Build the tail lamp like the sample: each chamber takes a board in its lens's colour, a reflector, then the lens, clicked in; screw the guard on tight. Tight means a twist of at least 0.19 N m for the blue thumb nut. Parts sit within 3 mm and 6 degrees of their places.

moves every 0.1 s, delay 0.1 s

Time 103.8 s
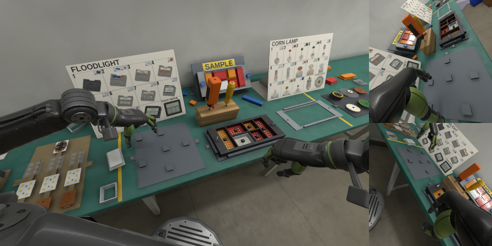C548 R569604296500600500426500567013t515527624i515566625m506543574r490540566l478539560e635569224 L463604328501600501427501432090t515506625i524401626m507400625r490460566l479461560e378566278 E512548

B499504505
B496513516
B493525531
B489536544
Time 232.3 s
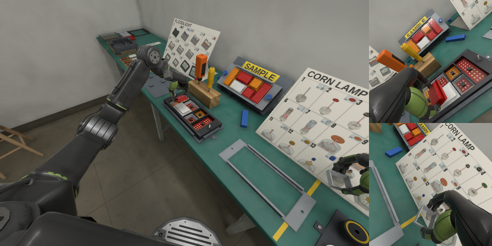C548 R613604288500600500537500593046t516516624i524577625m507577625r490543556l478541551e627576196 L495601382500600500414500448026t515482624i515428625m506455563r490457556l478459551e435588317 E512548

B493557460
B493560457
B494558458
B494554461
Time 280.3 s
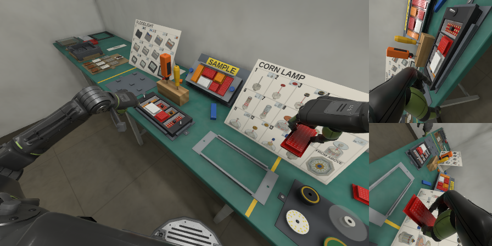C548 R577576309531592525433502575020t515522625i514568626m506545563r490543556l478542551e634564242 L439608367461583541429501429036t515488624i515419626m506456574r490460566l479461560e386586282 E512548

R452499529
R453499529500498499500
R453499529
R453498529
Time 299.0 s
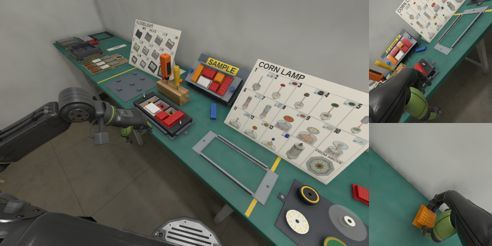C548 R704616284500600500557500582039t515520624i523574625m506574625r490540559l479540554e635557215 L462604326497600504416500446036t515488624i515419626m506456574r490460566l479461560e380578277 E512548

R498445499
R499446499t500517497r499501499l500501499
R499446500
R499446500499498500500
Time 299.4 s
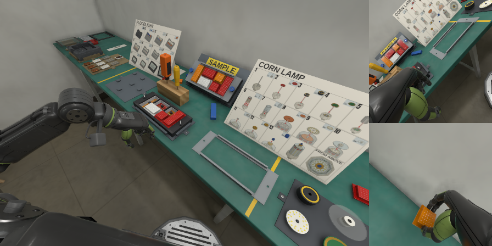C548 R704593284500600500558500582039t515520624i523574625m506574625r490541557l479540552e635554214 L464604322500600500414500448036t515488624i515419626m506456574r490460566l479461560e380579277 E512548

R498447501499497500500t501517496i500492499r500501499l500501499
R496447503500497500500
R492447505500497500500
R481453512499497500500 L499500500
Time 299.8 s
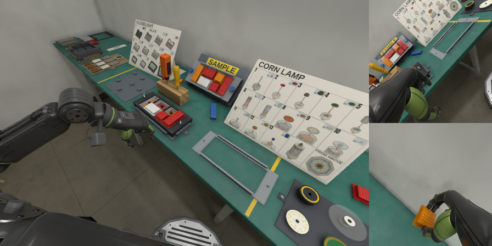C548 R704570284500600500556500583039t515520624i524574625m506574625r490542556l478541551e636555227 L464604323500600500414500448036t515488624i515419626m506456574r490460566l479461560e380579277 E512548

R471462519499497499500
R462473525499497499500
R458483528500497500500
R456490529500497500500
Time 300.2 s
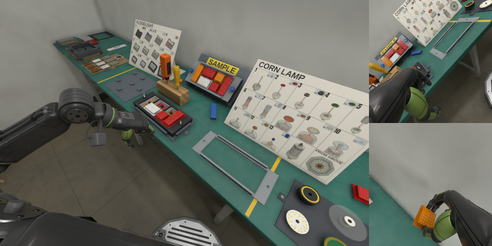C548 R693554292501600500552500585039t515520624i524574625m506574625r490542556l478541551e636551234 L464604323500600500415500448036t515488624i515419626m506456574r490460566l479461560e380579277 E512548

R455491531
R455491530500498501500
R455490531500497501500e496500517
R456490530500497501500e496498519
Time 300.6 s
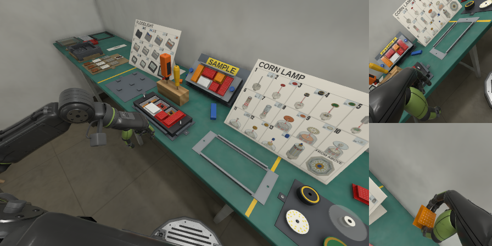C548 R674550305501600500550500587039t515520624i524574625m506574625r490542556l478541551e635554238 L464604323500600500415500448036t515488624i515419626m506456574r490460566l479461560e380579277 E512548

R455490530500497500500
R456490529500497500500
R455490529500497500500
R456490529500497500500
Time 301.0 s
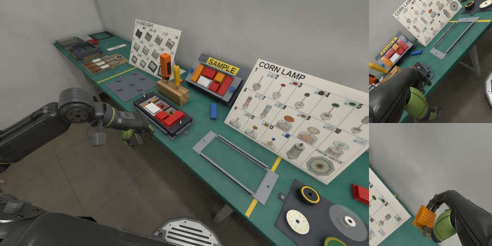C548 R655546318501600500546500589039t515520624i524574625m506574625r490542556l478541551e633553247 L464604322500600500414500448036t515488624i515419626m506456574r490460566l479461560e380579277 E512548

R456490529500497501500
R456490528500498501500e489488524
R456490529500498500500e488485523
R457490528500497500500e487484522
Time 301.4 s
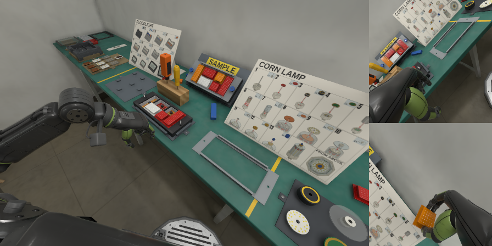C548 R636543331500600500542500591039t515520624i524574625m506574625r490542556l478541551e628550259 L464604322500600500415500448036t515488624i515419626m506456574r490460566l479461560e380579277 E512548

R456490529500497500500e484485524
R456490529500498500500
R457491528500498500500
R464492523501498500500
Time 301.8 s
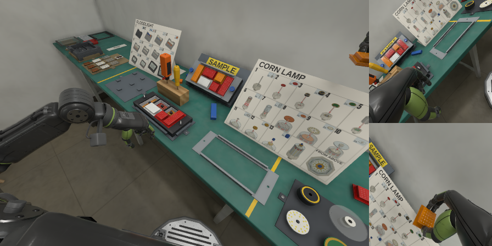C548 R617539344500600499539501592039t515520624i524574625m506574625r490542556l478541551e621544270 L464604322500600500415500448036t515488624i515419626m506456574r490460566l479461560e380579277 E512548

R473493517501498500500
R486495508
R496498501
hold
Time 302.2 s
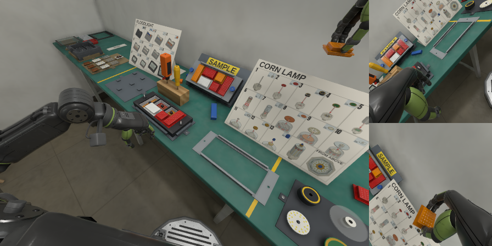C548 R605537352500600500537500593039t515520624i524574625m506574625r490542556l478541551e614541278 L464604322500600500415500448036t515488624i515419626m506456574r490460566l479461560e380579276 E512548

hold
R500499499
hold
Rt502517497r500501500
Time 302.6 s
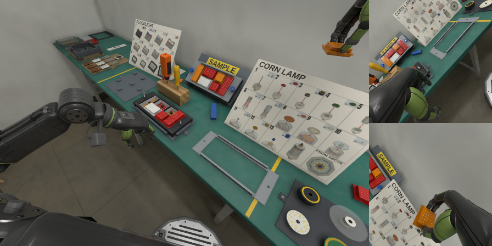C548 R605537352500600500537500593039t515520624i524574625m506574625r490542556l478541551e614541278 L464604322500600500415500448036t515488624i515419626m506456574r490460566l479461560e380579276 E512548

R501499498
hold
hold
hold
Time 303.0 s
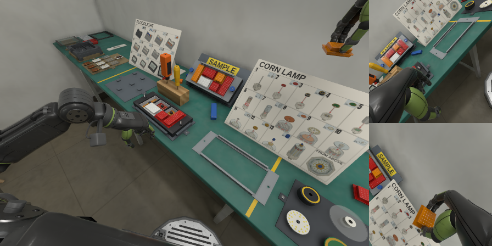C548 R605537352500600500537500593039t515520624i524574625m506574625r490543556l478541551e614541278 L464604322500600500415500448036t515488624i515419626m506456574r490460566l479461560e380579276 E512548

hold
B500498495
B499494487
B498489478
B497485469
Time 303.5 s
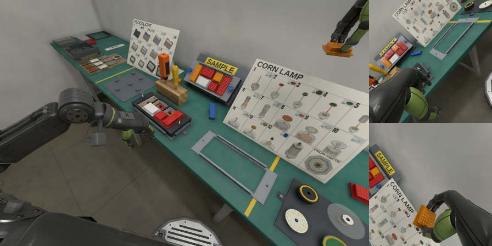C549 R605537352500600500537500593039t515520624i524574625m506574625r490543556l478541551e615541277 L465604322500600500414500448036t515488624i515419626m506456574r490460566l479461560e381579276 E512548

B496481461
B495477453
B494474446
B493471438
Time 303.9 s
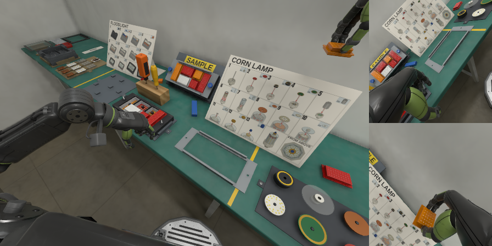C549 R606537351500600500537500593039t515520624i524574625m506574625r490543556l478541551e615541277 L465604322500600500414500448036t515488624i515419626m506456574r490460566l479461560e381579276 E512548

B492468433
B491465428
B491464425
B491462420
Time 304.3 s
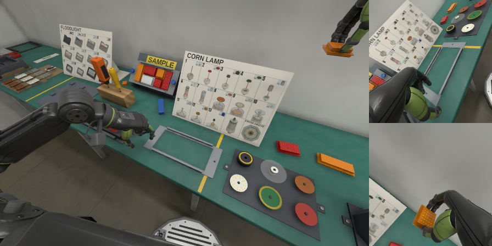C549 R605537351500600500537500593039t515520624i524574625m506574625r490543556l478541551e614541277 L464604322500600500414500448036t515488624i515419626m506456574r490460566l479461560e380578276 E512548

B490462419
B490461419
B490461418
B490462419
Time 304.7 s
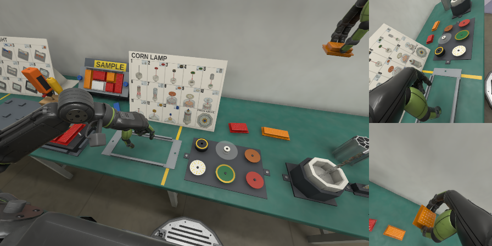C549 R605537351500600500537500593039t515520624i524574625m506574625r490543556l478541551e614541277 L464604322500600500414500448036t515488624i515419626m506456574r490460566l479461560e380578276 E512548

B490463422
B491464424
B492466428
R499499499 B492468434
